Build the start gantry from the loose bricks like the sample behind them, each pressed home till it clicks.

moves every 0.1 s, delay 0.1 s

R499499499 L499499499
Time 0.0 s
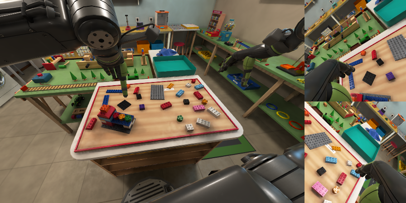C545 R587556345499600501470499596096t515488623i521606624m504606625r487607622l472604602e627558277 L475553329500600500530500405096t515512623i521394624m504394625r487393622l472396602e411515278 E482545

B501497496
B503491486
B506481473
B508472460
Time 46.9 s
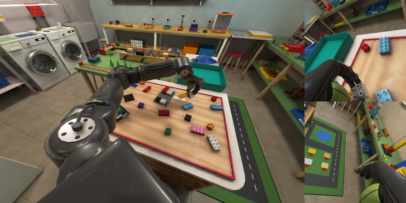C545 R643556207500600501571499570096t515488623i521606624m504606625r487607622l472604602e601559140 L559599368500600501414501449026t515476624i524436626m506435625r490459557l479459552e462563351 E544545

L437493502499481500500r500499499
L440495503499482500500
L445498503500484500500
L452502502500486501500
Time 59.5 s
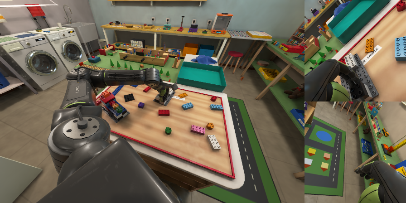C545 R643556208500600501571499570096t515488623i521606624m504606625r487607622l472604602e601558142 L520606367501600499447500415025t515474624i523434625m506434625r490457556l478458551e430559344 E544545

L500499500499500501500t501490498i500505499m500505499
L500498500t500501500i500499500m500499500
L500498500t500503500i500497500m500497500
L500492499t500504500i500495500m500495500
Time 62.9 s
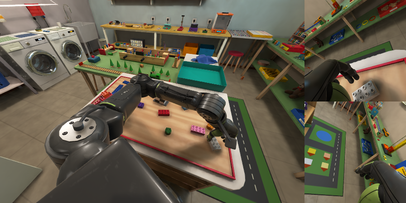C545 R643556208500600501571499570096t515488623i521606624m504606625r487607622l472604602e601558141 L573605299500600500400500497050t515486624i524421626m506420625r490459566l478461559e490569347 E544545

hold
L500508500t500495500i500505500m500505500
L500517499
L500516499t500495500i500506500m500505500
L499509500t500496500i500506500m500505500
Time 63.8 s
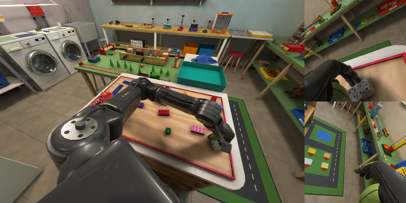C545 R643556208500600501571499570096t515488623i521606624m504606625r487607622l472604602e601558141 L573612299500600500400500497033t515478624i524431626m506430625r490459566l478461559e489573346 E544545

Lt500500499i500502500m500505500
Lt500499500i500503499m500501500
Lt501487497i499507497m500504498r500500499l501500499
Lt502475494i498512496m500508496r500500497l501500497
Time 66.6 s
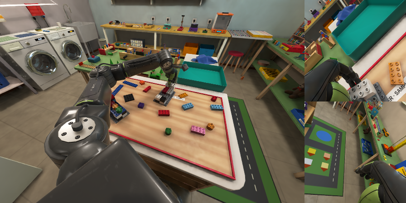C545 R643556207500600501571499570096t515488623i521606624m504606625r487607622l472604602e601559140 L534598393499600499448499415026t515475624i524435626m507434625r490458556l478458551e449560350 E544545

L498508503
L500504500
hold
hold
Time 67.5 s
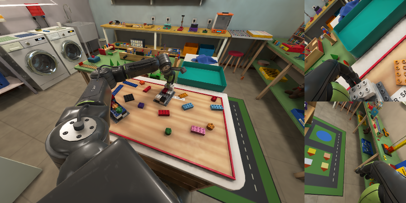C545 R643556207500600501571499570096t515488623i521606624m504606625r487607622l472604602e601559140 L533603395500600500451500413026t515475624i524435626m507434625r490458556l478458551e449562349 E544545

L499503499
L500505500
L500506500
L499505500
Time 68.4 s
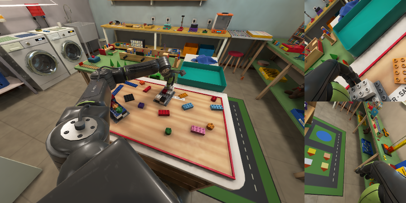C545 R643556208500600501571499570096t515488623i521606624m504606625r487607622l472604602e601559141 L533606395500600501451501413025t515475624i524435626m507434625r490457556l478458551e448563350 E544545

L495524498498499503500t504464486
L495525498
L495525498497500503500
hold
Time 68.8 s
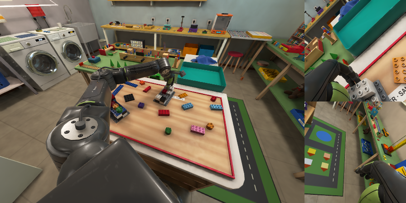C545 R643556208500600501571499570096t515488623i521606624m504606625r487607622l472604602e601559142 L533607396500600501452501413025t515474624i524435626m507434624r490457556l478458551e449564351 E544545

hold
L498511500498500502500t503473491i498516495m499513495
L500499501499500501500t501491498i499505499m500505499
L500498501t500501500i500499500m500499500
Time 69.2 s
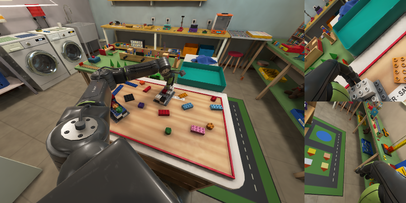C545 R643556208500600501571499570096t515488623i521606624m504606625r487607622l472604602e601558141 L533606396500600500451500413026t515475624i524435626m507434625r490457556l478458551e449563350 E544545

L500497500t500502500i500497500m500497500
L499490499t500504500i500495500m500495500e500493501
L499481496500503499500t500515500i500481499m500483500r500502503l500502504
L494476480500513499500t500526499i499472499m500473500r500503504l500501503
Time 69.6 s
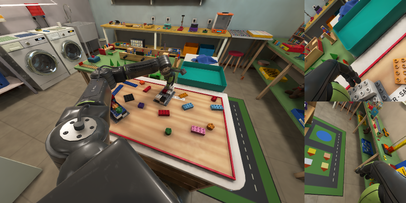C545 R643556207500600501571499570096t515488623i521606624m504606625r487607622l472604602e601559140 L533603395499600500451500413034t515479624i524430626m507430625r490457556l478458551e449562349 E544545

L489477460500524500500t500521500m499478500r500502507l501502506
L484485445500533500500i499489500l500500503
L482495435500539500500t500503500r500500504l500500503
L482502434500539500500l500500502
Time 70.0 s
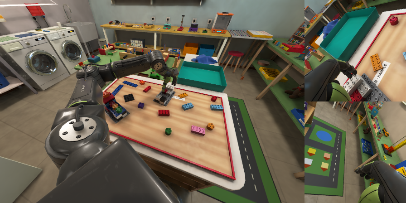C545 R643556207500600501571499570096t515488623i521606624m504606625r487607622l472604602e601559140 L528596377500600500422500438083t515502624i523404625m506405625r490460563l478460557e438558346 E544545

L483505438499537500500r500500502
L486508446499532500500
L488510455499527500500l501500501
L491513467499521500500
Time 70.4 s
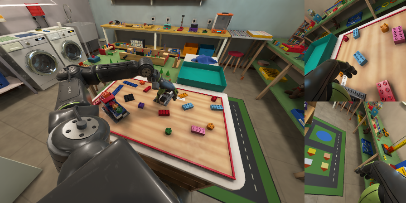C545 R643556208500600501571499570096t515488623i521606624m504606625r487607622l472604602e601559140 L522599352500600501401500484082t515502624i523405626m506405625r490460565l478460558e424556340 E544545

L494515478499515500500
L497514488499509500500l500501501
L499510495
L500505500
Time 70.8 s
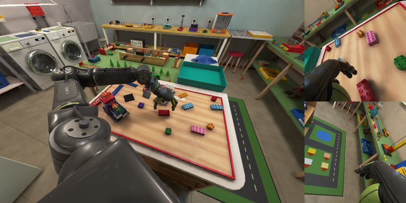C545 R643556208500600501571499570096t515488623i521606624m504606625r487607622l472604602e601559140 L519604343500600500400500503082t515502624i523405626m506405625r490460566l479461560e421556338 E544545

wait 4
L500500500
hold
hold
L500500500
hold
hold
L501509500t500494500i500504500m500505500
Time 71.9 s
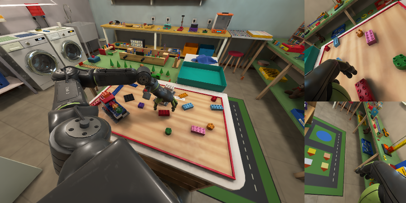C545 R643556208500600501571499570096t515488623i521606624m504606625r487607622l472604602e601559140 L519605343500600500400500503082t515502624i523405626m506405625r490460566l478461560e421556338 E544545

L502518500
L502516500501500500500i500504500m500505500
L500510500t500495500i500504500m500505500
L500504500500500500500t500495500i500504500m500505500
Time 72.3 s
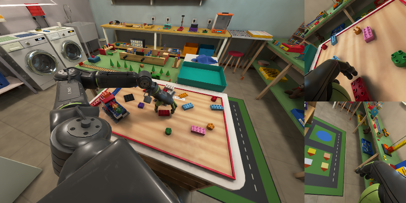C545 R643556208500600501571499570096t515488623i521606624m504606625r487607622l472604602e601559140 L520611343500600501400500503073t515497624i523409626m506409625r490460566l478461560e422557338 E544545

Lt500495500i500504500m500505500
Lt500495500i500504500m500505500
Lt500495500i500504500m500505500
Lt500501500i500504500m501500500
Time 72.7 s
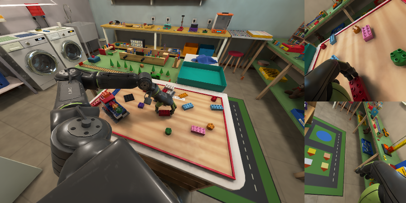C545 R643556208500600501571499570096t515488623i521606624m504606625r487607622l472604602e601559140 L520612343500600500400500503062t515492624i523414626m506415625r490460566l478461560e422558338 E544545

Lt500501500i500504500m500499500
Lt500492500i500502500m500503500l501500499
Lt501477498i500507500m499510499r500500498l501499498
Lt502465494i499514499m500516497r500500497l501500497
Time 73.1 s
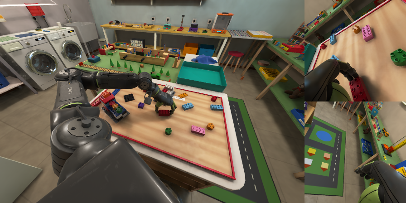C545 R643556208500600501571499570096t515488623i521606624m504606625r487607622l472604602e601559140 L520612343500600501400500503061t515492624i523416626m506415625r490460566l479461560e422558338 E544545

Lt502464493i499517498m500518496r500500497l501500497
L499498500t502465492i499519497m500519495r500500497l501500497
L499491501500501500500r500500497
L500482503500502500500r500500497l500500498
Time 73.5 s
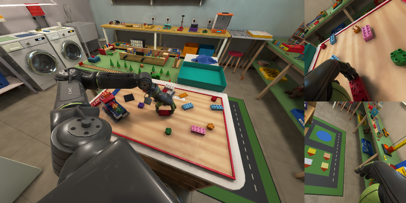C545 R643556208500600501571499570096t515488623i521606624m504606625r487607622l472604602e601559140 L520612343500600501400500503058t515489625i524416625m507416625r490460562l479461556e422557338 E544545

L502469512500506500500t503464492i498517498r500500497l500500498
L504459524500510500500
L508464542500515500500m499518496r500499497l500499498e526500516
L510478557500519501500e538503521
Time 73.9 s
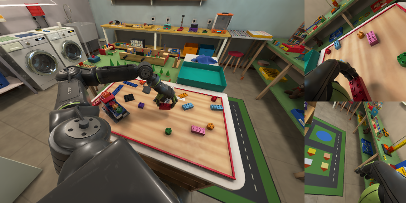C545 R643556208500600501571499570096t515488623i521606624m504606625r487607622l472604602e601559141 L521600349500600501401500512057t515489625i524417625m507417625r490460559l479461554e424557340 E544545

L511491562500520500500
L510500559500518500500r500499499l500499499
L509505552500516500500
L507509543501513500500
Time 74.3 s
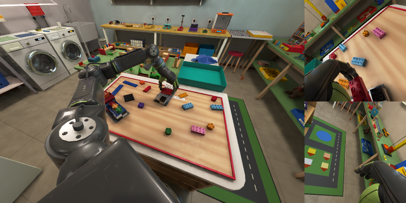C545 R643556207500600501571499570096t515488623i521606624m504606625r487607622l472604602e601559140 L525594373500600500408500539057t515489625i523417625m506417625r490459557l479460552e442559348 E544545

L504514529501509500500r499499499l500499499
L502517517501506501500
L500515508
L499510503
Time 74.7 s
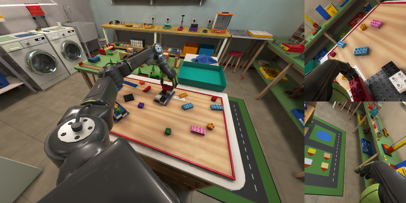C545 R643556207500600501571499570096t515488623i521606624m504606625r487607622l472604602e601559140 L528600386500600499415500553057t515489625i523417625m506417625r490458556l478458551e458561351 E544545

hold
L499501500501500500500
hold
hold
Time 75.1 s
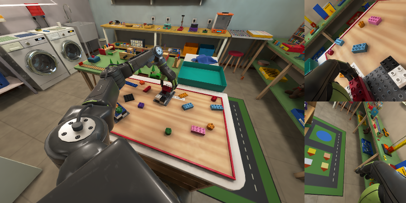C545 R643556207500600501571499570096t515488623i521606624m504606625r487607622l472604602e601559140 L528602387499600500415499553057t515489625i523417625m506417625r490458556l478458551e459562351 E544545

hold
hold
L498499499
hold
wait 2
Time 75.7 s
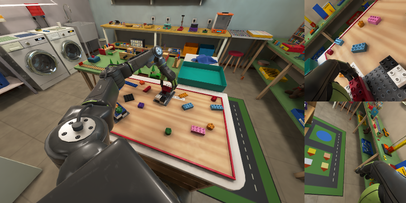C545 R643556207500600501571499570096t515488623i521606624m504606625r487607622l472604602e601559140 L528603387499600501415499553057t515489625i523417625m506417625r490458556l478458551e458562351 E544545

L501501500501500499500
L503504501
L502504501
L501503500
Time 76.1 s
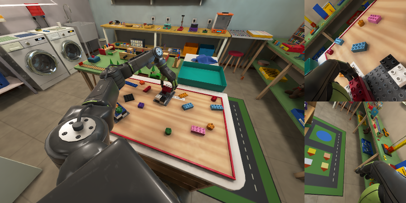C545 R643556207500600501571499570096t515488623i521606624m504606625r487607622l472604602e601559140 L529604388500600501415499553057t515489625i523417625m506417625r490458556l478458551e458562351 E544545

L499504500
L499506500
hold
L499504500500500500500
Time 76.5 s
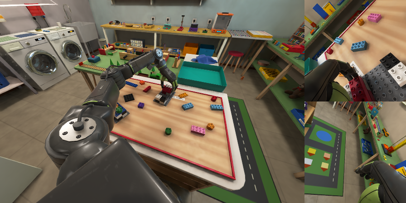C545 R643556208500600501571499570096t515488623i521606624m504606625r487607622l472604602e601559141 L529605388500600502415499553057t515489625i523417625m506417625r490458556l478458551e459563351 E544545

hold
hold
L498511500500500501500t505456487i499522497m499522495r500499500
L497517499t505454486i499523497m499523495
L497519499499500502500m499523494
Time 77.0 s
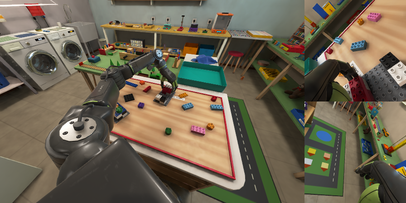C545 R643556208500600501571499570096t515488623i521606624m504606625r487607622l472604602e601559141 L529606388501600502415499553057t515489624i524417625m506417625r490458556l478458551e459563351 E544545

L496522499t504454486i498523496
L496522500
L496522500
hold
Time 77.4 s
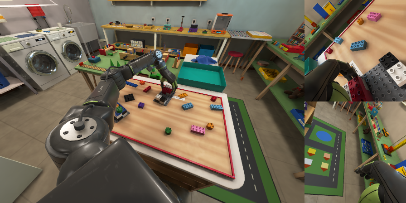C545 R643556208500600501571499570096t515488623i521606624m504606625r487607622l472604602e601559142 L529607389501600502415500552057t513490624i523418625m505418624r490457556l478458551e459564352 E544545

hold
L498509501t502475496i500511499m500512498e500498500
L499499501499501501500t500501500i500501500m500501500
L499498501t500502500i500498500m500498500
L499497501t499504500i500496500m500496500
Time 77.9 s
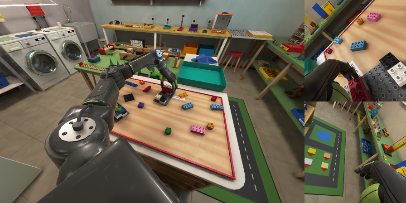C545 R643556208500600501571499570096t515488623i521606624m504606625r487607622l472604602e601558140 L529606388500600502415499553060t514492624i523417625m505417625r490457556l478458551e458562351 E544545

L499493500t500510499i500490500m500490500r500501502l500501501
L500488499t501508500i500491500m501490500r500503503l501503503
L500484499t501504500i501497500m501496500r500502506l500501504
L500483499t501499501m501501501r500501504l501501503
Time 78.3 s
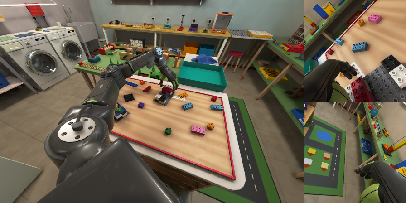C545 R643555207500600501571499570096t515488623i521606624m504606625r487607622l472604602e601558140 L529603388500600502415499553078t514500624i523407625m506407625r490459558l478460553e459562351 E544545

L499487500t501497500l501500506
L499492500r500500502
L499496500r500500502
Lr500500502
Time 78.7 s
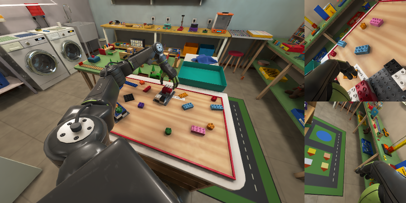C545 R643556207500600501571499570096t515488623i521606624m504606625r487607622l472604602e601558140 L529598388500600502415499553074t515498624i524409625m506409626r490460563l479461559e459560351 E544545

Lr500500502
Lr500500502
Lr500500502
Lt500502501i499498501m499506499
Lt500506501i496493501m499523491
Lt500511500i494489500m499542469
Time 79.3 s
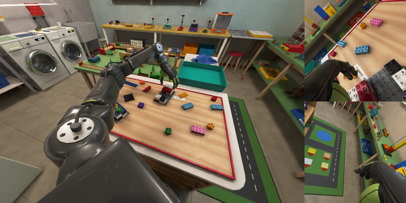C545 R643556207500600501571499570096t515488623i521606624m504606625r487607622l472604602e601558140 L529598388500600502415499553074t515499624i523407626m506413625r490460566l479460559e459560351 E544545

Lt500512499i493489498m500539455
Lm501522464
Lt500504499
Lm501502493
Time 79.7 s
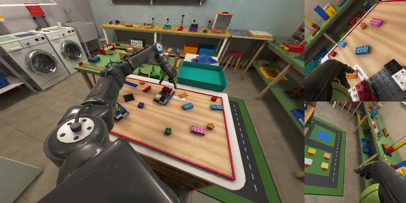C545 R643556207500600501571499570096t515488623i521606624m504606625r487607622l472604602e601558140 L529598388500600502415499553071t515511623i516395624m506456580r490460566l479460559e459560351 E544545

Lm500500495
L498498500500499500500t500492501i499505501
L495494500500497500500t500488501i499511501
L488489501500493500500t500487501i500513501
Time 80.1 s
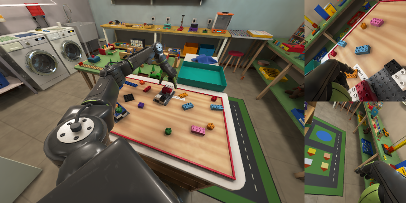C545 R643556207500600501571499570096t515488623i521606624m504606625r487607622l472604602e601558140 L528598388500600501415499552065t515508624i515398625m506456574r490460566l479460559e459560351 E544545

L471487503500484500500t500489497i500513495
L454489505500475500500t500489490i500512487
L442494506500469499500t500489487i500509490
L438498506500466499500t501487496i501507501m500500499r500500499l500500499
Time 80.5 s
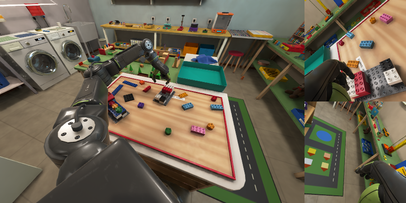C545 R643556207500600501571499570096t515488623i521606624m504606625r487607622l472604602e601558140 L514593390499600502404499526039t515491619i515417617m506456574r490460566l479460559e444558348 E544545

L437500506499465500500t500500498i501502495m501500500r500500501l500501500
L438501506499466500500t500498496i500502498r500500501
L438503507500466500500t500489492i501512495m500500498r500500498l500500499
L438505507500465500500t500501496i500499497m499500500r500500499l501500500
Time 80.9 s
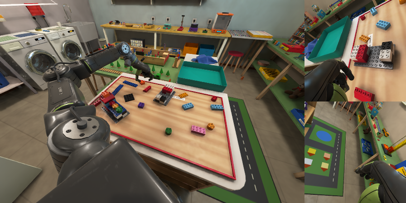C545 R643555207500600501571499570096t515488623i521606624m504606625r487607622l472604602e601558140 L487594393499600501403500475031t516485613i516421613m507456574r490460566l479461559e418553335 E544545

L438506507499465500500t500499502i500503498e467481463
L439507507499466500500t500493501i501508496m500500498r500499498l500500498e474485466
L442508507500468500500t500502500i500498500m500500501r500500501l500500501
L446509506500470500500t500497497i500501498m500500498r500500499l500500499
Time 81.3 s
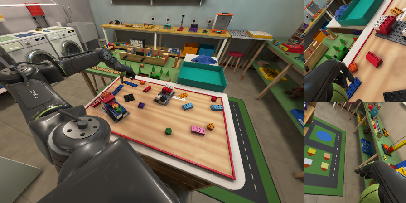C545 R643556208501600501571499570096t515488623i521606624m504606625r487607622l472604602e601559140 L460597396499600500428500430020t515478612i517430610m506456572r490459564l479461558e403545320 E544545

L454510506500474500500t500509498i499490500m500500502r500500502l500500502
L462512505500478500500r500500501l500500501
L472514504500483501500
L482514503500488501500
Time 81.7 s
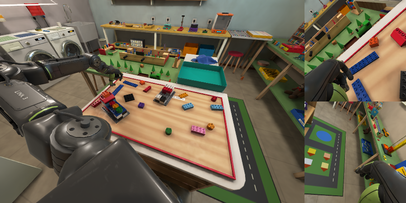C545 R643556208501600501571499570096t515488623i521606624m504606625r487607622l472604602e601559140 L441602398500600500459500409031t515485609i516421610m506456574r490460566l479461560e398540311 E544545

L492512501500494500500
L497508501
L500504500
L501501500500500501500
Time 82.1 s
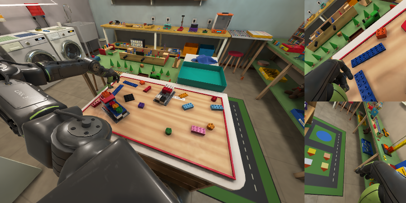C545 R643556208501600501571499570096t515488623i521606624m504606625r487607622l472604602e601559140 L437606399500600500466500406033t516486609i516421610m506456574r490460566l479461560e398539310 E544545

hold
hold
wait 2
L502499501
L503499501
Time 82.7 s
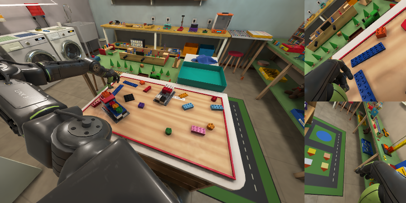C545 R643556208501600501571499570096t515488623i521606624m504606625r487607622l472604602e601559140 L438607399499600500466500406033t516486609i516421610m506456574r490460566l479461560e398539311 E544545

hold
hold
hold
L501505501
L501510501
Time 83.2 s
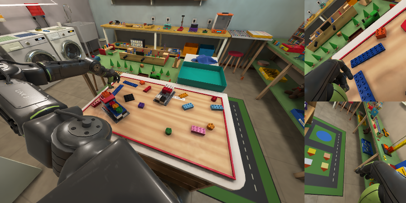C545 R643556208501600501571499570096t515488623i521606624m504606625r487607622l472604602e601559140 L438607399499600500466500406033t516486609i516421610m506456574r490460566l479461560e398539311 E544545

L501516501
L500520500
L500517500
L500512500
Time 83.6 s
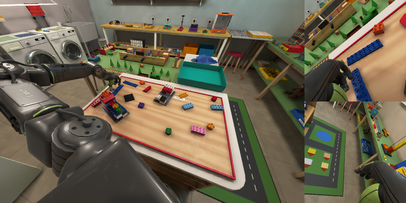C545 R643556208501600501571499570096t515488623i521606624m504606625r487607622l472604602e601559140 L438613399499600500466500406033t516486609i516420610m506456574r490460566l479461560e399540313 E544545

L501506500
hold
Li500499501
hold
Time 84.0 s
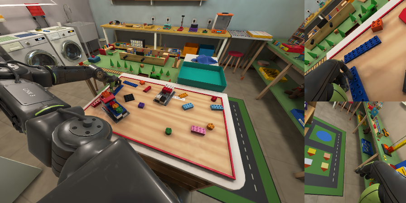C545 R643556208501600501571499570096t515488623i521606624m504606625r487607622l472604602e601559141 L438616399499600501466500406033t515486609i516421610m506456574r490460566l479461560e400540314 E544545

Lt501496497i501504498
Lt501495497
Lt500500499
Lt500499500i500501500
Lt500496500i500504499m500500498r500500498l500500498
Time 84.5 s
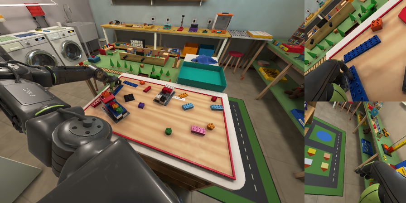C545 R643556208501600501571499570096t515488623i521606624m504606625r487607622l472604602e601559141 L438616399499600500466500406030t516485607i516422608m506456574r490460566l479461560e400540314 E544545

Lt500493500i500506499m500500497r500500497l501500497
Lm500500497
Lt500493499i501507498m500500497r500500497l501499497
L501499501m500500497r500500497
